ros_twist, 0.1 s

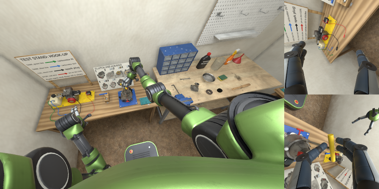R 637 31 1142, -47 66 -58, -34 48 81, 21, tips 0 -20 146, 12 19 147, -12 19 146. L 426 386 1147, 69 33 -65, -58 -28 -76, 126, tips 0 75 145, 12 -74 147, -12 -74 147. Base. Head -12 58. Camera 102 -13 1833, 52 -11 -85, -21 -98 0

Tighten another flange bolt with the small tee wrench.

right_twist: {linear: {x: 0.000, y: 0.000, z: 0.000}, angular: {x: 0.00, y: 0.00, z: 0.00}}
right_gripper: {position: 0.014}
right_thumb: {thumb_x: 0.000, thumb_y: 0.030, thumb_z: 0.000}
right_index: {index_x: 0.000, index_y: -0.030, index_z: 0.000}
right_middle: {middle_x: 0.000, middle_y: -0.036, middle_z: -0.001}
left_twist: {linear: {x: 0.000, y: 0.000, z: 0.000}, angular: {x: 0.00, y: 0.00, z: 0.00}}
left_gripper: {position: 0.126}
left_thumb: {thumb_x: 0.000, thumb_y: 0.000, thumb_z: 0.000}
left_index: {index_x: 0.000, index_y: 0.000, index_z: 0.000}
left_middle: {middle_x: 0.000, middle_y: 0.000, middle_z: 0.000}
cmd_vel: {linear: {x: 0.000, y: 0.000}, angular: {z: 0.00}}
head: {pan: 0.00, tilt: 0.00}
